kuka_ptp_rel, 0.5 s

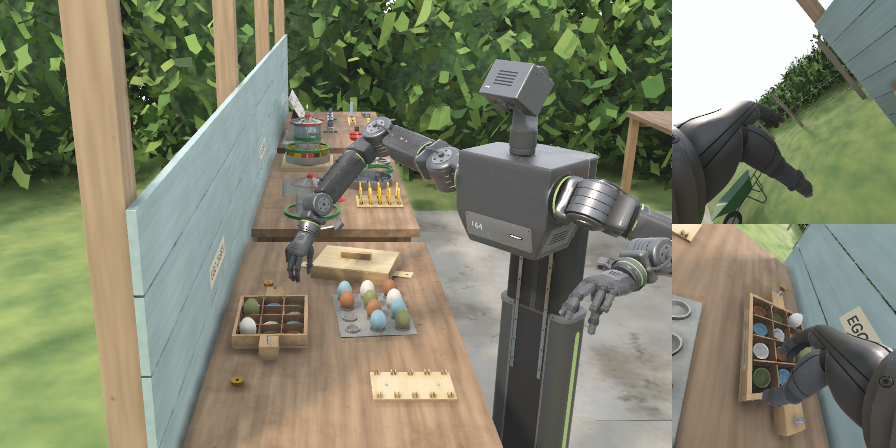R joints 55 106 -90 111 108 -20 -30, 354 -480 116, 1 -1 -100, 95 31 0, 53, tips 13 6 105, 20 72 106, 5 72 105, -8 34 55, -18 33 48. L joints 125 122 -116 136 61 -36 20, 419 399 321, 57 -5 -82, -81 7 -57, 81, tips 13 11 103, 20 -89 104, 5 -90 105, -8 -34 56, -18 -32 50. Torso joints 785. Base. Camera 1494 976 882, -62 -72 -32, -76 65 0

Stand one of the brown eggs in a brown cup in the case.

R: PTP_REL {A1 -1.69, A2 5.95, A3 -11.44, A4 12.65, A5 -3.82, A6 9.62, A7 -8.02}
R: GRIP(54.4)
R: SET_middle({middle_x 0.0, middle_y 1.0, middle_z 0.3})
R: SET_little({little_x -0.6, little_y 0.0, little_z 1.1})
L: PTP_REL {A1 0.01, A2 0.10, A3 -0.61, A4 -0.02, A5 -0.59, A6 0.37, A7 0.14}
SET_torso({t1 2.8})
